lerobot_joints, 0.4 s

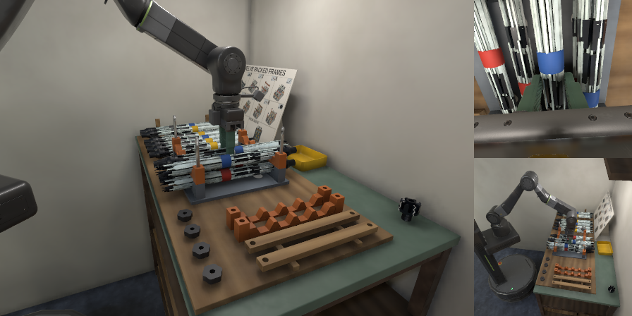R joints 42 56 65 0 59 2, 471 -462 93, 0 0 -100, -70 -72 0, 31. Torso joints 443. Base. Camera -151 -734 343, 87 34 -37, 37 -93 1
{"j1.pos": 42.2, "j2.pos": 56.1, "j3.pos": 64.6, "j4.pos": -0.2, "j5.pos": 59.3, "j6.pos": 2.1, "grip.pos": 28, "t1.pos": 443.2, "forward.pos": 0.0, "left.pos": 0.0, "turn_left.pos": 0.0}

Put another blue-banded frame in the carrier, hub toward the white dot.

{"j1.pos": 42.2, "j2.pos": 56.2, "j3.pos": 64.5, "j4.pos": -0.2, "j5.pos": 59.4, "j6.pos": 2.1, "grip.pos": 42, "t1.pos": 443.2, "forward.pos": 0.0, "left.pos": 0.1, "turn_left.pos": 0.0}
